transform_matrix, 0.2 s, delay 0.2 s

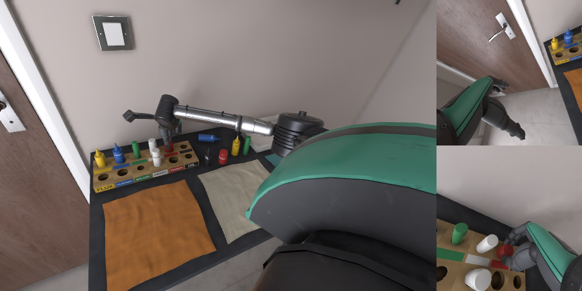R 577 -405 61, -1 -1 -100, 77 -64 0, 23, tips 14 27 125, 23 64 125, 6 66 126, -10 43 56, -22 42 51. L 461 64 192, 0 0 -100, -100 0 0, 96, tips 15 12 123, 21 -106 124, 4 -106 125, -13 -107 122, -28 -104 102. Base. Head -50 35. Camera 104 -68 523, 45 -63 -63, -76 -64 8
right matrix: 0.635 0.772 -0.006 0.577 0.772 -0.635 -0.009 -0.405 -0.010 0.001 -1.000 0.061; gripper: 0.023; thumb: 0.014 0.027 0.125; index: 0.023 0.064 0.125; middle: 0.006 0.066 0.126; ring: -0.010 0.043 0.056; little: -0.022 0.042 0.051
left matrix: 0.001 -1.000 -0.001 0.461 -1.000 -0.001 0.000 0.064 0.000 0.001 -1.000 0.192; gripper: 0.096; thumb: 0.015 0.012 0.123; index: 0.021 -0.106 0.124; middle: 0.004 -0.106 0.125; ring: -0.013 -0.107 0.122; little: -0.028 -0.104 0.102
base: 0.000 0.000 0.000
head: -0.878 0.618

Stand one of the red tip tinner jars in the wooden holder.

right matrix: 0.635 0.773 -0.006 0.576 0.772 -0.635 -0.009 -0.404 -0.010 0.001 -1.000 0.060; gripper: 0.029; thumb: 0.014 0.025 0.125; index: 0.024 0.068 0.125; middle: 0.006 0.069 0.126; ring: -0.010 0.042 0.056; little: -0.022 0.041 0.051
